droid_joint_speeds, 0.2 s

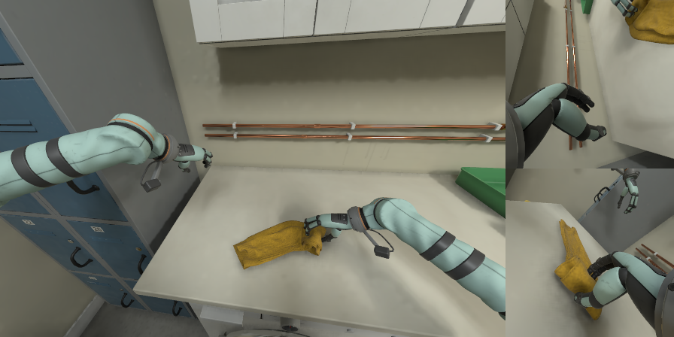R joints 57 46 -43 92 120 -64 -29, 521 -64 22, 3 31 -95, 11 94 31, 36, tips 13 17 104, 18 64 105, 3 66 105. L joints 73 94 -44 123 90 -67 18, 524 297 225, 47 34 -81, -67 74 -8, 39, tips 12 -13 105, 18 -65 105, 3 -65 106. Torso joints 214. Base. Head 15 24. Camera 167 24 481, 81 23 -54, 25 -97 -4

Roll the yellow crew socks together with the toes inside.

[-0.08, -0.04, 0.07, -0.01, 0.03, 0.06, -0.12, 1.00, 0.011, 0.139, -0.048, -0.005, -0.093, -0.026, 0.000, -0.052, -0.012, 0.00, 0.00, 0.00, 0.00, 0.00, 0.00, 0.00, 0.51, 0.000, 0.000, 0.000, 0.000, 0.000, 0.000, 0.000, 0.000, 0.000, 0.000, 0.000, 0.000, 0.00, 0.00, 0.00]
